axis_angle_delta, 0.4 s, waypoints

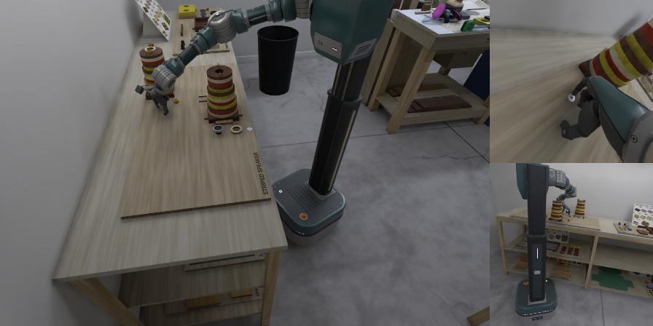R 650 -398 884, 0 3 -100, 8 -100 -3, 41, tips 15 8 117, 15 85 118, 6 43 74, -10 40 66, -21 39 60. Base. Camera 867 688 1584, -36 -60 -71, -85 53 -1

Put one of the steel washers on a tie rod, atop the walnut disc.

position: -0.1 -1.6 1.8; rotation: -0.08 0.00 1.00 13.8; gripper: 2.2; thumb: 0.1 1.5 -1.0; index: 0.1 -1.4 -1.2; middle: 0.0 0.0 -0.1; ring: 0.0 0.0 -0.1; little: 0.0 0.1 0.0
base: 0.0 0.0 0.0
